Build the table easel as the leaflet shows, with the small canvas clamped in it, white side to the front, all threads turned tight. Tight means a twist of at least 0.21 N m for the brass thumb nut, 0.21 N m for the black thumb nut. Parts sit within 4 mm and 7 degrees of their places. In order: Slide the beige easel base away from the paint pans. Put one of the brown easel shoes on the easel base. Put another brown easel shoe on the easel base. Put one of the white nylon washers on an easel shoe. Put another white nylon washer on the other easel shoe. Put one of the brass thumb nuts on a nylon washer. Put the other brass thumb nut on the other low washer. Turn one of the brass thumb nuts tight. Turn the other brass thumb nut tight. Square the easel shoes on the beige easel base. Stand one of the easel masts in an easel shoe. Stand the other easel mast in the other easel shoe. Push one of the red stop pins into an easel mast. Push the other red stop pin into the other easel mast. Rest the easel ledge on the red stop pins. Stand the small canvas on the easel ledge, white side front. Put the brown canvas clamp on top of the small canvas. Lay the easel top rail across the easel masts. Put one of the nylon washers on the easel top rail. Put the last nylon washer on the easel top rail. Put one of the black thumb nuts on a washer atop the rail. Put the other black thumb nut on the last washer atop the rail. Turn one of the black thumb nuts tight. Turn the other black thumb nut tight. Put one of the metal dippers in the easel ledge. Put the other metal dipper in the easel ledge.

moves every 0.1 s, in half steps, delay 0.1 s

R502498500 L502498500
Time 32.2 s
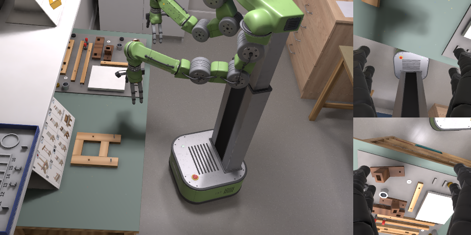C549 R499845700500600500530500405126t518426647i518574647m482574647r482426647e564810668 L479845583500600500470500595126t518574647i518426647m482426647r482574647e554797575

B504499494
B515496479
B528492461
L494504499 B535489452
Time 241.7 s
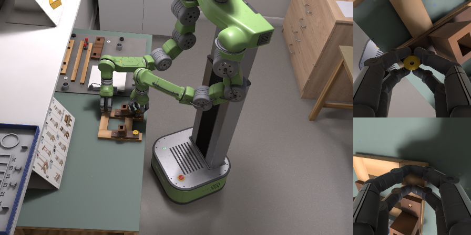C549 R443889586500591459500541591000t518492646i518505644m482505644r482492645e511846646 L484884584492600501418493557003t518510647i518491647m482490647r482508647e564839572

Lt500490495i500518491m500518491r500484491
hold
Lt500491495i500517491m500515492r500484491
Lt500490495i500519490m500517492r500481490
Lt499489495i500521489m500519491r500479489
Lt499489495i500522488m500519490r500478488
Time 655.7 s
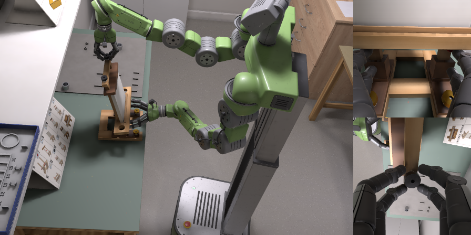C549 R447792584502600500403502476018t518484646i518517647m482516647r482483647e520752580 L475872568402521499499500600124t519571646i518430646m482430647r482570647e567828505

R504498499498388500500e496500501
R506498499498386500500
R506500497498386500500e498498500
R504498497498388500500e494504501
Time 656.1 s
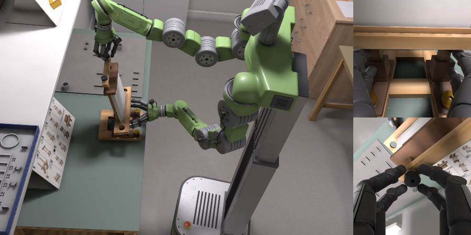C549 R447792584502600500451501413018t518484646i518517647m482516647r482483647e520752580 L475872568402521499499500600124t519571646i518430646m482430647r482570647e567828505

R502500498498388500500e494504501
R502498498498386500500e496500501
R504500499498386500500e496500501
R506498499498386500500e498500500
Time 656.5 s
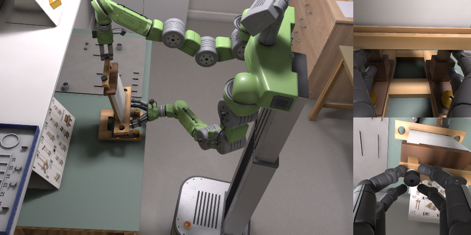C549 R447792584502600500531499405018t518484646i518517647m482516647r482483647e520752580 L475872568402521499499500600124t519571646i518430646m482430647r482570647e567829504

R506498499498388500500e496500501
R504498497498388500500e496500499
R504498497498386500500e498498498
R504498497498388500500e498500500
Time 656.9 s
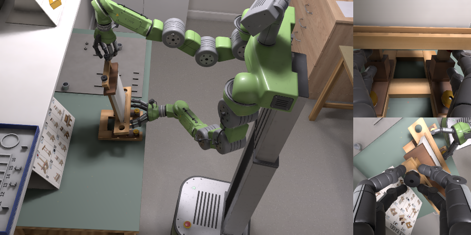C549 R447792584502600500590498457018t518484646i518517647m482516647r482483647e520752580 L475872568402521499499500600124t519571646i518430646m482430647r482570647e567829504

R504500497498386500500e498502500
R504498497498386500500e496502501
R504498499498386500500e498502500
R504498499498388500500e498502500
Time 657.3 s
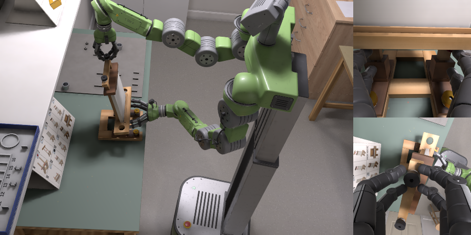C549 R447792584502600500593498538018t518484646i518517647m482516647r482483647e520752580 L475872568402521499499500600124t519571646i518430646m482430647r482570647e567829504

R504500499498388500500e498502500
R504498497496386501500t500502500i500496500m500497500r500503500e498500500
R504498497496386501500t500504500i500494500m500494500r500505500e498496500
R504498499498394500500t500504500r500505500
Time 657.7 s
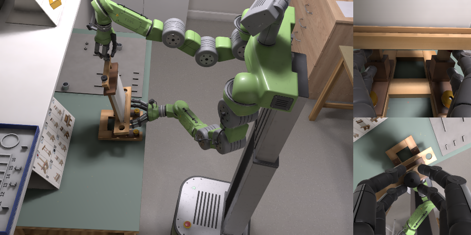C549 R447792584502600500536499593015t518484646i518516647m482515647r482484647e520752580 L475872568402521499499500600124t519571646i518430646m482430647r482570647e567829504

R504498499500432500500t500504501i500494500m500494500r500505500
R504498497t500504501i500494500m500494500r500505500
R504500497500496500500t500505500i500494500m500494500r500505500
Rt500506500i500494500m500495500r500506500
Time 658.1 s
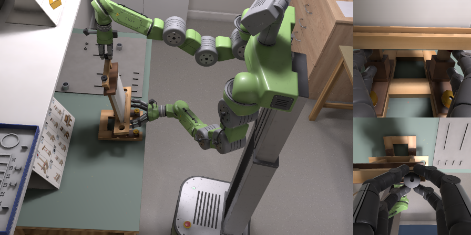C549 R447792584502600500496500600004t518489647i518509647m482509647r482490647e521750580 L475872568402521499499500600124t519571646i518430646m482430647r482570647e567828504

Rt500503499i500497499m500497499r500502499
Rt500506497i500491496m500491496r500508496
Rt500510495i500485493m500485493r500513494
Rt500511495i500484492m500484492r500516493
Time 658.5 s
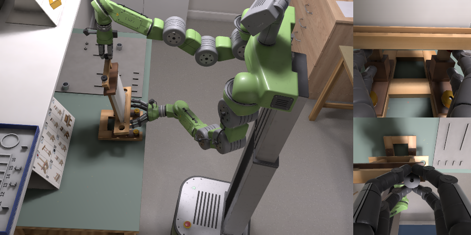C549 R447792584503600500496500600000t519493647i518507647m482506647r482492646e521750580 L475872568402521499499500600124t519571646i518430646m482430647r482570647e567828504

R502498498m500485493
hold
Rr500514494
Ri500487494
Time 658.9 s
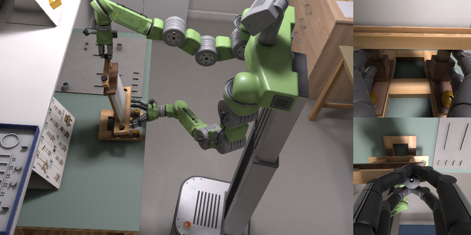C549 R447793584503600500496500600000t519496645i518504646m482503646r482495646e521750580 L475872568402521499499500600124t519571646i518430646m482430647r482570647e567828504

hold
R504498497500524502500
R504498497502568502500
R504498499502600502500
R502498498502612502500
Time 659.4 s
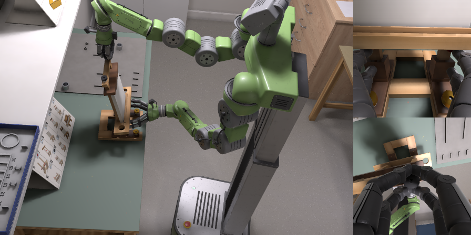C549 R447793584502600500527499596000t519496645i518503646m482503646r482495646e520751580 L475872568402521499499500600124t519571646i518430646m482430647r482570647e567828504

R502496498502612500500
R504496497502612500500e494506501
R504496497502612502500e498500500
R504496497502612502500
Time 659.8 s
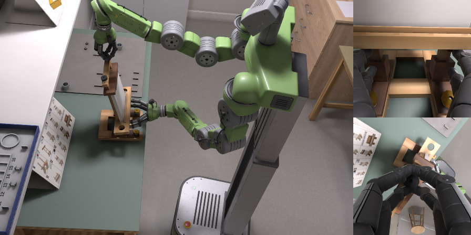C549 R447793584502600500589498546000t519496646i518502646m482503646r482496646e519755580 L475872568402521499499500600124t519571646i518430646m482430647r482570647e567828504

R504498497502612500500e496500501
R502498498502612500500e496494501
R502498498502612500500e498496500
R504498497502612500500e498500500
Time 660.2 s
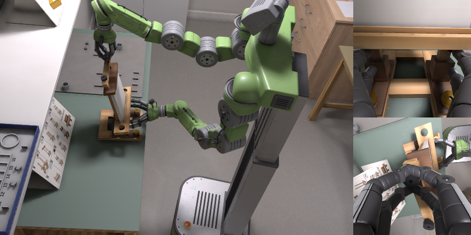C549 R447793584502600500595498468000t520494646i518501645m482504646r482497646e519755580 L475872568402521499499500600124t519571646i518430646m482430647r482570647e567828505

R504498497502614500500e498500502
R502498498502612500500e498502502
R502498500502612502500e498502502
R504498499502612502500e500502502
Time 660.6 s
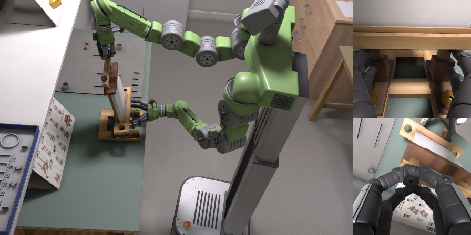C549 R447793584503600501541499409000t520493647i518500644m482504647r482498646e519755580 L475872568402521499499500600124t519571646i518430646m482430647r482570647e567828505

R504498499500614502500e498504502
R502498500500614502500e498504502
R502498500502612502500e498504502
R504498499502612502500e498504500
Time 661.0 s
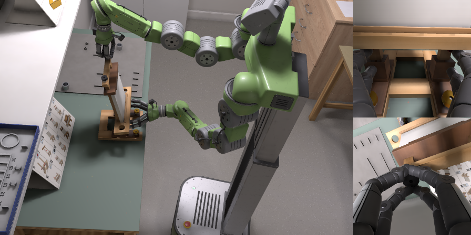C549 R447793584503600500462501408000t520493647i518500644m482503646r482498646e519755580 L475872568402521499499500600124t519571646i518430646m482430647r482570647e567828505

R504498497502612502500e500504500
R504498497502612502500e498504500 Li500500501
R504498497502612502500e498504500
R504498499502612502500e498502500
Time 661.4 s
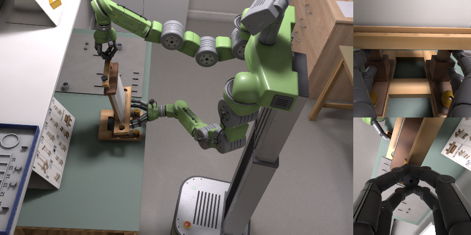C549 R447793584502600500407502464000t520493647i518501645m482504646r482498645e519755580 L475872568402521499499500600125t519571646i518430646m482430647r482570647e567828505

R504498497502612500500e498502500
R504498497502612500500e496502501
R504498497502614500500e496504501
R504498497502612500500 Li500501500
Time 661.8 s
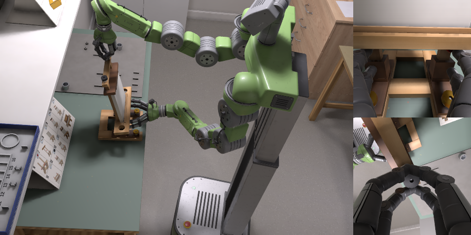C549 R447793584502600500410502544000t519494647i518501645m482504646r482499645e519755580 L475872568402521499499500600125t519571646i518430647m482430647r482570647e567828505

R504498497502590502500t499508496i500492495m500489494r500506496
R504498497500554502500t499500498i500501498m500498497r500498499
R504498497500522502500t499492500i500512501m500509500r500488502
Rt499489500i500515501m500513501r500485503
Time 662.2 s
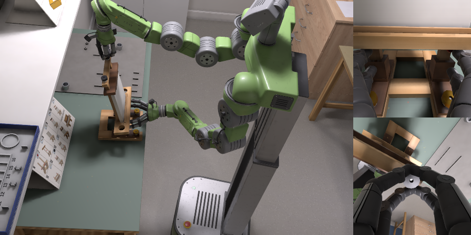C549 R447793584503600500446501584000t519494646i518502645m482504645r482498643e519756580 L475872568402521499499500600124t519571646i518430647m482430647r482570647e567828505

Rt499489501i500515501m500514502r500483504
R504498497498500500500t500494501i500512501r500486503
Rt500498501i500504501m500503501r500495501
Rt500501500r500501500
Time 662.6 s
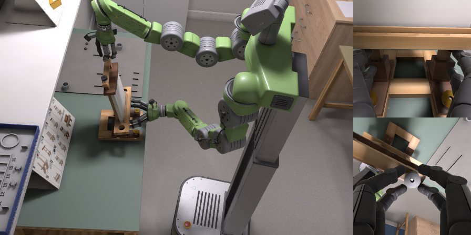C549 R447792584502600500446501584020t518483647i518518647m482518647r482481647e519756580 L475872568402521499499500600124t519571646i518430647m482430647r482570647e567828505

Rt500501500i500498500m500499500
R504498499
R506500499500476500500
R506500499498432500500
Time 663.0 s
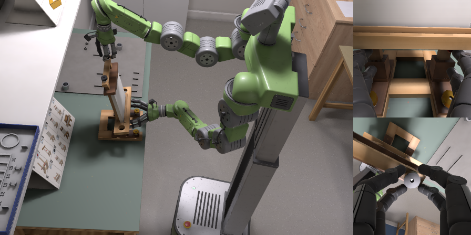C549 R447792584502600500445501584018t518483647i518517647m482517647r482483647e519756580 L475872568402521499499500600124t519571646i518430647m482430647r482570647e567828505

R504498499498400500500
R502498500498388500500
R504498497498388500500
R504498497498388500500e500494500
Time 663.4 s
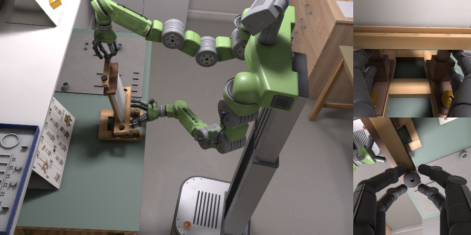C549 R447793584503600500404503528018t518483647i518517647m482517647r482483647e520753580 L475872568402521499499500600124t519571646i518430647m482430647r482570647e567828505

R504496497498386500500e498502500
R504498497498388500500e496504501
R504498499498388500500
R504500499498386500500e498496502
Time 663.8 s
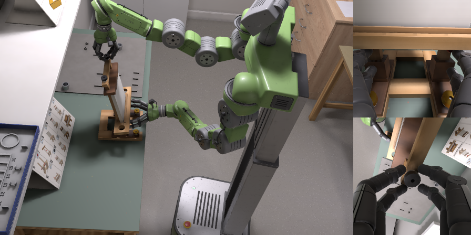C549 R447793584502600500414502449018t518483647i518517647m482517647r482483647e520752580 L475872568402521499499500600124t519571646i518430647m482430647r482570647e567828505

R504498499496386501500e496500501
R504498497496386501500e496502501
R502498498498386500500e496500501
R504498497498386500500e496502499
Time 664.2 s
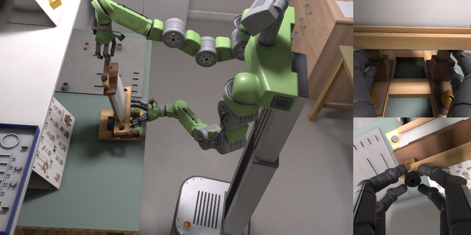C549 R447793584502600499479500402018t518483647i518517647m482517647r482483647e520752580 L475872568402521499499500600124t519571646i518430647m482430647r482570647e567829504

R504498497498388500500e496502501
R504500499498388500500e498502500
R504500499498388500500e498500500
R504498497498388500500e498500500 Li500499500
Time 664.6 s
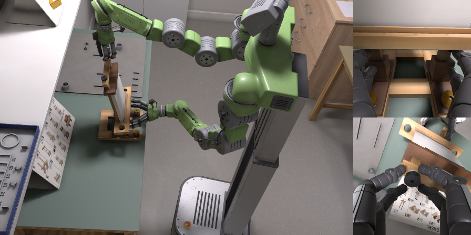C549 R447793584502600500558498418018t518483647i518517647m482517647r482483647e520752580 L475872568402521499499500600124t519571646i518430647m482430647r482570647e567829504

R504498497498386500500e498500500
R504498497498386500500e498500500
R504500499498386500500e498502500 Li500501500
R504500497498388500500e498502500 Li500501500
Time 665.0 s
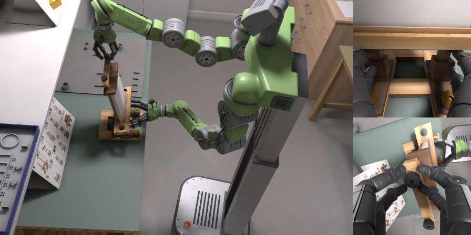C549 R447793584502600500599498487018t518483647i518517647m482517647r482483647e520752580 L475872568402521499499500600125t519571646i518429647m482430647r482570647e567829504

R504498497496388501500e498502500
R504498497496386501500e496502501
R504498499498386500500e496502501
R504498499498386500500e498500500
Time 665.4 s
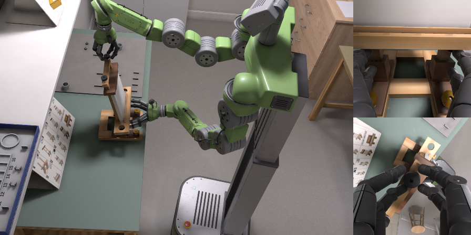C549 R447793584503600500577498564018t518483647i518517647m482517647r482483647e520752580 L475872568402521499499500600124t519571646i518430647m482430647r482570647e567829504

R504498499498388500500t500505500i500495500m500495500r500505500e500498500
R504498499496386501500e500496502
R504498497498410500500t500505500i500495500m500495500r500505500
R502498498498454502500t500505500i500494500m500495500r500506500
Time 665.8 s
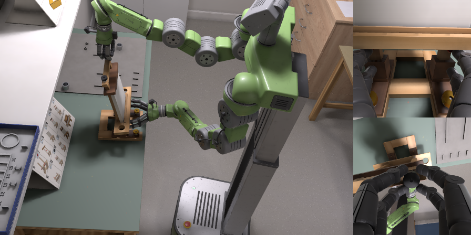C549 R448793584503600500507500600010t518488647i518513647m482513647r482487647e520752580 L475872568402521499499500600124t519571646i518430647m482430647r482570647e567829504

Rt500505500i500494500m500495500r500506500
R504498499500500500500t500505500i500494500m500495500r500506500
Rt500506500i500494500m500500499r500501500
Rt500504498i500495497m500494497r500506497
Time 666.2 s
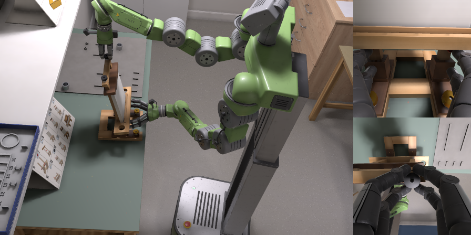C549 R447792584502600500496500600001t519492647i518508647m482510648r482491648e521751580 L475872568402521499499500600124t519571646i518430647m482430647r482570647e567828504

Rt500506496i500491495m500489495r500511494
R504500497500524500500r500511495
R504498497502568500500t500506498i500490496m500490497r500511496
R504496499502600500500t500507498i500490496m500491497r500511496
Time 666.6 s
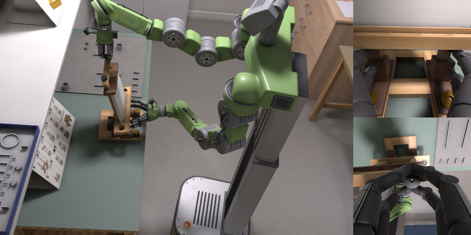C549 R447793584502600500509500600000t519494646i518506646m482506645r482494646e520751580 L475872568402521499499500600125t519571646i518430647m482430647r482570647e567828504

R504498499502610502500
R504498499504612501500t500507497i500490496m500490496r500512495
R504496497504612499500t499507496i500489495m500489495r500512494e494504499
R504496497502612500500t499508496i500489495m500488495r500513494e496494501
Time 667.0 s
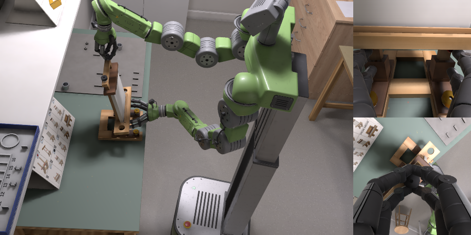C549 R447793584502600500577498563000t519496646i518503645m482505645r482496646e519756580 L475872568402521499499500600125t519571646i518430647m482430647r482570647e567828504

R504496497502612500500e498496502
R504496499502612500500e496498501
R504496497502612500500t499507497i500492496m500490495r500509495e496498501
R504498497502614500500t499506497i500494497m500492496r500506496e498500500
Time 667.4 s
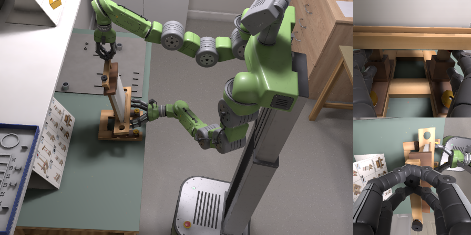C549 R447793584502600500599498488000t519496646i518502645m482505646r482498646e519755580 L475872568402521499499500600125t519571646i518430647m482430647r482570647e567828505

R504496497502614500500r500506497e498500500
R504496499502612500500t499507497e498500502
R502496500502612502500e498500502
R502498500502612502500e498500502
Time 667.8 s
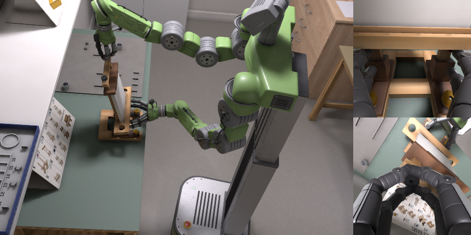C549 R448793584503600500559499419000t519494647i518501644m482505646r482498646e519755580 L475872568402521499499500600125t519571646i518430647m482430647r482570647e567828505

R504498499502614502500e498502502
R504498499500612500500t499508497i500494498m500491496r500508496e498502502
R504498499500612502500t499509496i500492497m500489495r500509495e498504502
R502498500502612502500t499510495i500491496m500488494r500510494e498504502
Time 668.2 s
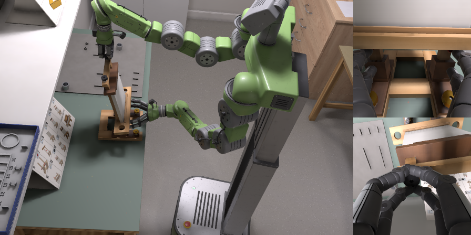C549 R448793584503600500482500402000t519494647i518502644m482505646r482498646e519755580 L475872568402521499499500600124t519571646i518430647m482430647r482570647e567828505

R502498498502614502500e498504500
R504498497502612502500e498504500
R504498499502612502500e498504500
R504496499502612502500e498504500
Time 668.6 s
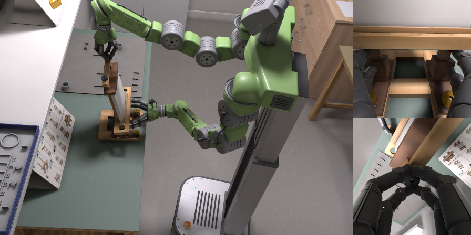C549 R447793584503600500416502446000t519494646i518502644m482504646r482499645e519755580 L475872568402521499499500600125t519571646i518430646m482430647r482570647e567828505

R504496497502612502500e498502500
R504496497502614500500e498502500
R504496497502614500500e496500501
R504496497502612500500
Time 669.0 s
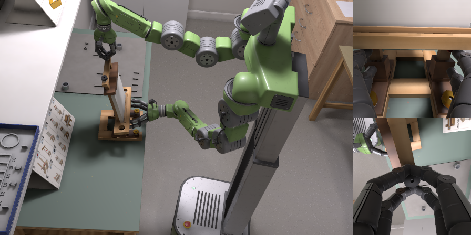C549 R447793584502600500403502525000t519494646i518502645m482505646r482500644e519755580 L475872568402521499499500600125t519571646i518430646m482430647r482570647e567828505

R504496497502612500500t499507497i500494497m500492496r500505498
R504498497502590500500t499505498i500496498m500494497r500503499
R504498497502554502500t499498499i500503500m500501499r500495501
R504498497500522502500t499491500i500511501m500508501r500487502
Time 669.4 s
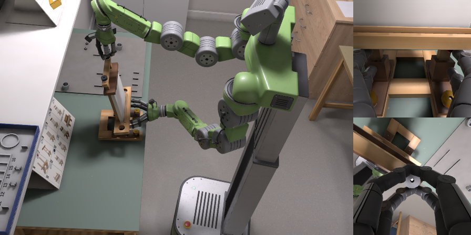C549 R447793584503600500442502581000t519495646i518502645m482505645r482500644e519756580 L475872568402521499499500600125t519571646i518430646m482430647r482570647e567828505

Rt499489500i500514501m500511501r500484502
Rt500489501i500514501m500512502r500482503
Rt500494501i500511501m500507501r500486502
R504498497500502500500t500498500i500504500m500502500r500495501
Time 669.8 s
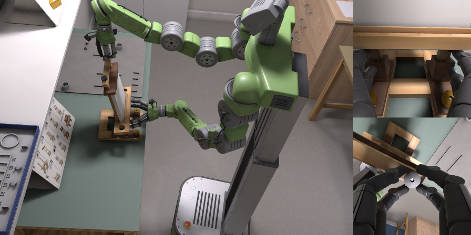C549 R447793584502600500446501584016t518484646i518516647m482516646r482484646e519756580 L475872568402521499499500600125t519571646i518430646m482430647r482570647e567828505

Ri500499500r500501500
R504498497500500500500t500501500i500498500
hold
hold
R504500499
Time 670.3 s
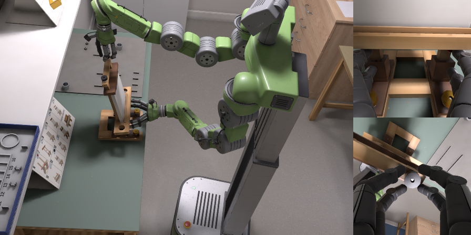C549 R447793584502600500447501585018t518483647i518517647m482517646r482483646e519756580 L475872568402521499499500600125t519571646i518430646m482430647r482570647e567828505

R506500499500476502500
R506500499498432502500
R504498499498400500500
R504498499498388500500
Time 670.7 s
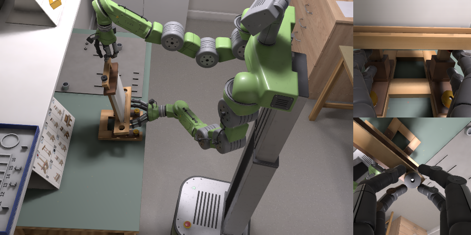C549 R448793584502600500423501564017t518483647i518517647m482517646r482483646e520756580 L475872568402521499499500600125t519571646i518430646m482430647r482570647e567828505

R504498497498388500500
R504500497498386500500e500492500
R502496498498388500500e496500501
R504498499498388500500e496504501
